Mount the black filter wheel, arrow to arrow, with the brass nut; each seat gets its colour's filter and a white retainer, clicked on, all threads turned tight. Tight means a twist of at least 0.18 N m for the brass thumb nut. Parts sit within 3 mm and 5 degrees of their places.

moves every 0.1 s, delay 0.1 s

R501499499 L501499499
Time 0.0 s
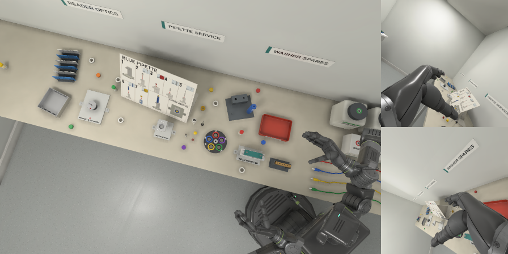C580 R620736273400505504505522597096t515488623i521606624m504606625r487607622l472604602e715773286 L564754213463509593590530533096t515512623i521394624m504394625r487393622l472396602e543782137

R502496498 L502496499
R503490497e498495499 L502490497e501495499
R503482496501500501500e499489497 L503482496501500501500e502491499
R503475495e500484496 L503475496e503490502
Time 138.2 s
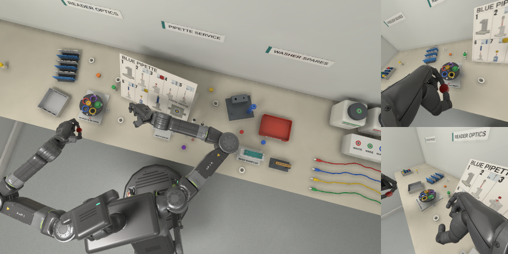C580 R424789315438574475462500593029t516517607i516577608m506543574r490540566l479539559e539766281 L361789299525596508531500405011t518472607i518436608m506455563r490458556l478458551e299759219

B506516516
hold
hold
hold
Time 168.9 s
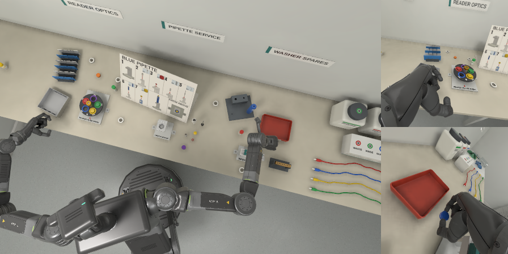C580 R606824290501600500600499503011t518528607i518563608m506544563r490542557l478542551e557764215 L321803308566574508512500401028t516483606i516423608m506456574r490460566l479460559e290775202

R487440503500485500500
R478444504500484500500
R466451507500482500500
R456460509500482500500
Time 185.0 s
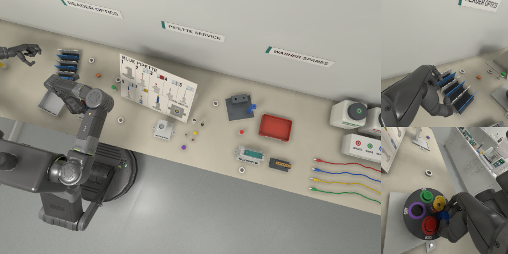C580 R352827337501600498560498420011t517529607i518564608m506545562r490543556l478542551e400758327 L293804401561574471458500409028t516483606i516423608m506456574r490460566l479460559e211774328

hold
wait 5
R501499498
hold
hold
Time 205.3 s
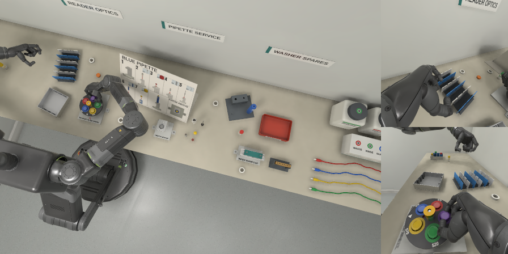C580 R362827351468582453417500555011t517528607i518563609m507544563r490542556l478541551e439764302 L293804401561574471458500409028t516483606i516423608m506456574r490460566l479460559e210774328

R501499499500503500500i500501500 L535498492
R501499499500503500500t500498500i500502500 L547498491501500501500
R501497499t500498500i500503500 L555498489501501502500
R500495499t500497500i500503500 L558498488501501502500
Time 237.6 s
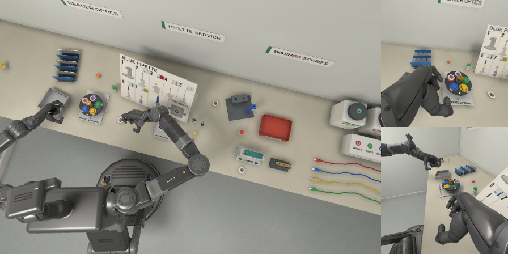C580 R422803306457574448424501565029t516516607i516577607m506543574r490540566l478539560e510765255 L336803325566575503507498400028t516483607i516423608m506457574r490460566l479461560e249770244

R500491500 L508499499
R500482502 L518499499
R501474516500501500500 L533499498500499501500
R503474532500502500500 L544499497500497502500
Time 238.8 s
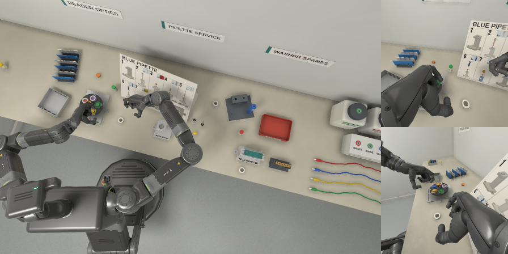C580 R423803326455574451426500568029t516516607i516577607m506543574r490540566l478539560e502766267 L380804324558580514524499403028t516483607i516423608m506457574r490460566l479461560e282786280

L545529496500492504500e557517515
L536537497500492504500e547519506
L523543497499494503500e532521498
L512543498499495503500e519520494
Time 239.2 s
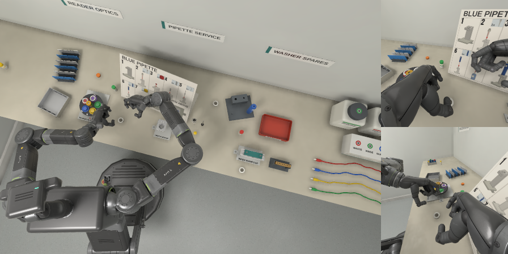C580 R423804326455574451426500568029t516516607i516577607m506543574r490540566l478539560e502767267 L398814323552583520534501406028t516483607i516423608m506457574r490460566l479461560e304792288

L503537498500496502500e508517492
L500530498e504513493
L499522499
L499514500
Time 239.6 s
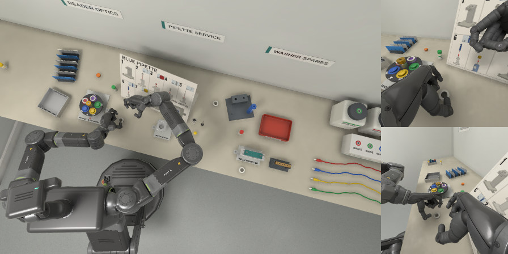C580 R423804326455574451426500568029t516516607i516577607m506543574r490540566l478539560e502767267 L401831323548585522539501408028t516483607i516423608m506457574r490460566l479461560e310800285

L499506499
hold
hold
hold
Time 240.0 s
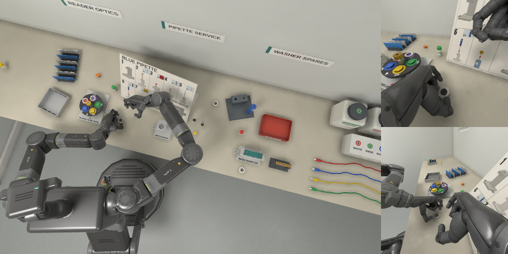C580 R423804326455574451426500568029t516516607i516577607m506543574r490540566l478539560e502767267 L402834323548585522539501408028t516483607i516423608m506457574r490460566l479461560e309801284

hold
L498499500
R499498499 L497499500
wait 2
R499498499
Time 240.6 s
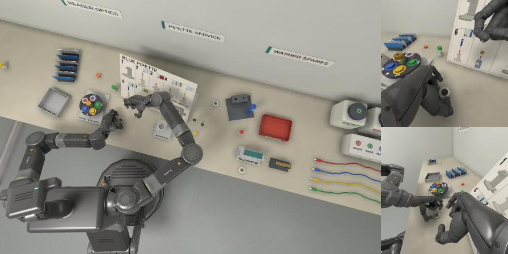C580 R423803326455574451426500568029t516516607i516577607m506543574r490540566l478539560e502767267 L401834323548585522539501408028t516483607i516423608m506457574r490460566l479461560e309801284

hold
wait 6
L499504499500499500500t501496500i501504500
L500509499t501495500i501505500
L500513499i501505500
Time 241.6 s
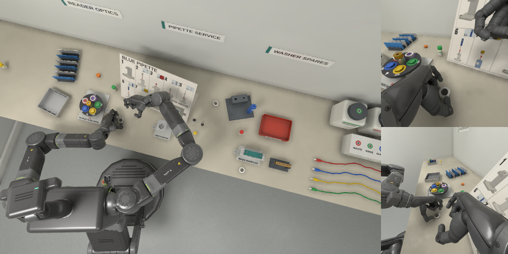C580 R423803326455574451426500568029t516516607i516577607m506543574r490540566l478539560e502767267 L401835323548585522540501408024t516480607i517426608m506457574r490460566l479461560e309802284

L500512499t500497500i500505500
L499509499i500505500
L499505500i500505500
L499502500t501498500i501505500
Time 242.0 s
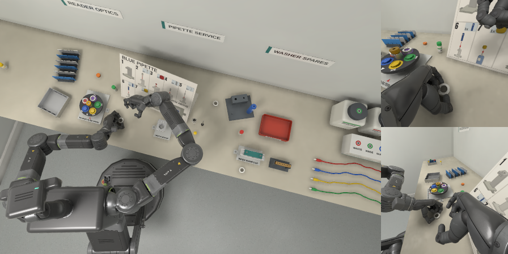C580 R423803326455574451426500568029t516516607i516577607m506543574r490540566l478539560e502767267 L401839323548585522540501408019t517477607i517431608m506457574r490460566l479461560e309803283

Lt500501500i500501500
Lt500498499i500502499m500500499r500500499l500500499
Lt500495498i501504498m500500497r500500497l501500497
Lt500494498i501505498
Lm500500497r500500497
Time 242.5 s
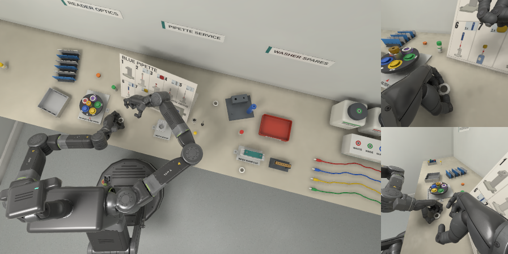C580 R423803326455574451426500568029t516516607i516577607m506543574r490540566l478539560e502767267 L401840323548585522540501408017t517476606i517433607m506456573r490460565l479461559e309803282

Lt500494499i501507498m500500497r500500497l501500497
L499494499m500500497
L499486499m500500497r500500497e501492505
L496472498500499500500m500500497r500500497l500500498e499487508
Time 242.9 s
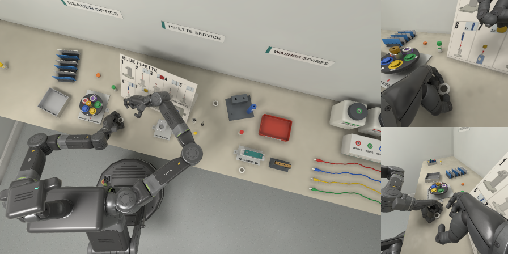C580 R423803326455574451426500568029t516516607i516577607m506543574r490540566l478539560e502767267 L401839323548585522540501408016t517475607i517433608m506456569r490460561l479461555e309803282

L488459496500497500500e495484510
L475457491500495500500m500500497r500499497l500499498e485486505
L459466486500494500500e471490498
L447480484500493500500e459494490
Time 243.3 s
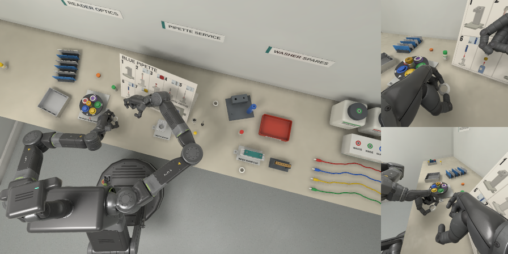C580 R423803326455574451426500568029t516516607i516577607m506543574r490540566l478539560e502766267 L393823320547585525545501411016t517475607i517433608m506456565r490459558l479460553e304797285

L440492487500493500500m500499498r500499499l500499499e452496484
L439497498500492500500e450494480
L442500512500492500500e451490479
L449500526500493500500r499499499l500499499e459487482
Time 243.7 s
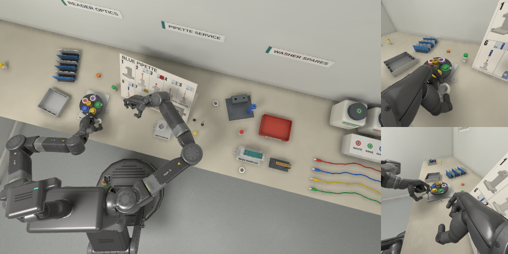C580 R423803326455574451426500568029t516516607i516577607m506543574r490540566l478539560e502767267 L373821318545585529553501415016t517475607i517433608m506455563r490459557l479459552e290796280

L458500535500494500500e469486487
L467499537500495500500
L476499533500496500500
L483499525
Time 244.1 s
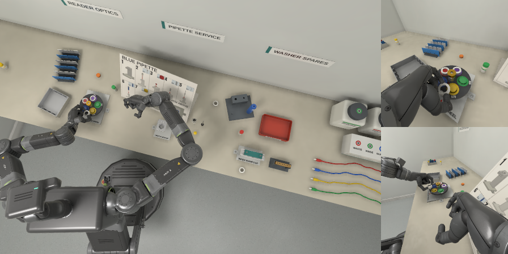C580 R423803326455574451426500568029t516516607i516577607m506543574r490540566l478539560e502767267 L357822331542585532559501419016t517475607i517433608m506455563r490458556l478458551e277791274

L488498517
L493498510
hold
hold
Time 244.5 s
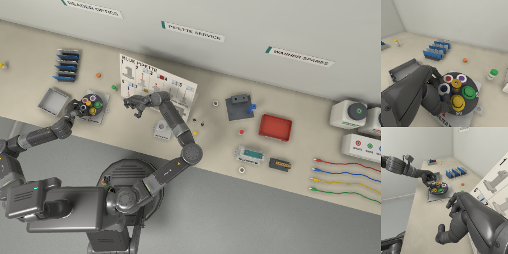C580 R423803326455574451426500568029t516516607i516577607m506543574r490540566l478539560e502767267 L353822338542585532560501420016t517475607i517433608m506455563r490458556l478458551e275789273

L499499499
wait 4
L500500498
hold
hold
hold
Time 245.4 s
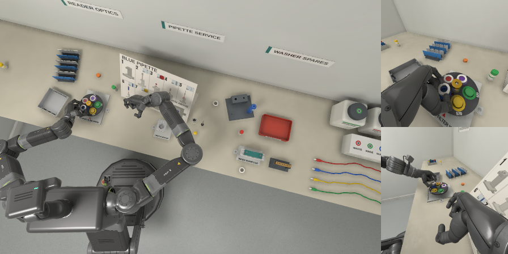C580 R423803326455574451426500568029t516516607i516577607m506543574r490540566l478539560e502767267 L353822337542585533560501420016t517475607i517433608m506455563r490458556l478458551e275789273

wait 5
L499503500
L499507501
L499510500
L499509500
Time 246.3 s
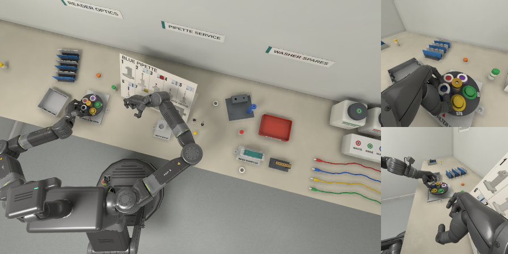C580 R423803326455574451426500568029t516516607i516577607m506543574r490540566l478539560e502767267 L353824338542585532560501420016t517475607i517433608m506455563r490458556l478458551e275790272

L499507499
L499504499
hold
L500500500
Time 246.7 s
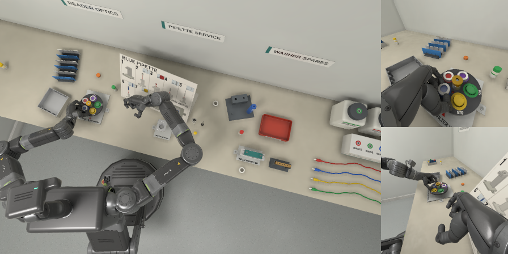C580 R423803326455574451426500568029t516516607i516577607m506543574r490540566l478539560e502767267 L353826338542585532560501420016t517475607i517433608m506455563r490458556l478458551e275792272

hold
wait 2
L499499499500501500500t500497499i500504499e498496501
L499499499500502500500t501500500i500501500
L499498499t500501500i500499500
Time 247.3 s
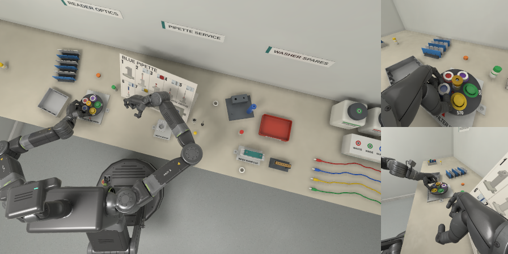C580 R423803326455574451426500568029t516516607i516577607m506543574r490540566l478539560e502767267 L353827338542585532559501420016t517475607i517433608m506455563r490458556l478458551e275791272

L500496499t499502500i500498500
L500491499t499503500i500498500
L501487498t499503500i500497500
L501489498t500503500i500496500m500500501
